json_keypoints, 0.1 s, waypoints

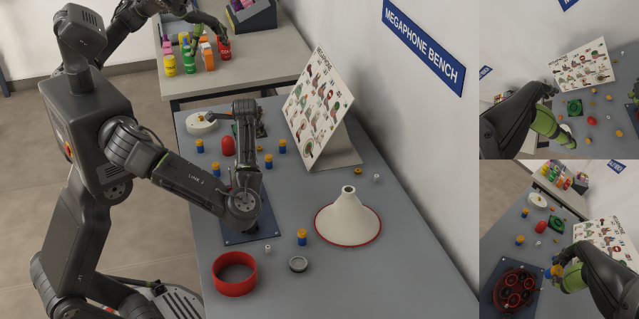R 425 -152 181, 1 -2 -100, 60 80 -1, 18, tips 15 30 124, 25 63 125, 6 63 125, -10 43 56, -22 42 51. L 447 63 431, 0 0 -100, -100 0 0, 96, tips 15 12 123, 21 -106 124, 4 -106 125, -13 -107 122, -28 -104 102. Base. Camera -288 -1356 1163, 40 70 -59, 84 -54 -8
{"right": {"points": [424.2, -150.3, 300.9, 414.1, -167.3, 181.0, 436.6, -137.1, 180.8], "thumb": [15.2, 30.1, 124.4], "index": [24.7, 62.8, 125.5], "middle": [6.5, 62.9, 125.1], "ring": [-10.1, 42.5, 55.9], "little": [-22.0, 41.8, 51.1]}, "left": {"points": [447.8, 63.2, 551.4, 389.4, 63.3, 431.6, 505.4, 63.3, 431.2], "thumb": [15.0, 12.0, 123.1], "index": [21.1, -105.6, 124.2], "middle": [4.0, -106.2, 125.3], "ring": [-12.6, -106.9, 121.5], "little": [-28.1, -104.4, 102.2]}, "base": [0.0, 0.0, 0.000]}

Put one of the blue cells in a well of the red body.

{"right": {"points": [386.3, -137.3, 270.9, 380.8, -149.0, 151.0, 391.9, -128.6, 150.8], "thumb": [16.6, 46.7, 119.1], "index": [22.8, 53.1, 122.6], "middle": [6.0, 55.6, 122.0], "ring": [-10.2, 43.4, 55.5], "little": [-21.7, 42.1, 50.7]}, "left": {"points": [447.7, 63.3, 551.4, 389.4, 63.3, 431.5, 505.4, 63.3, 431.2]}}
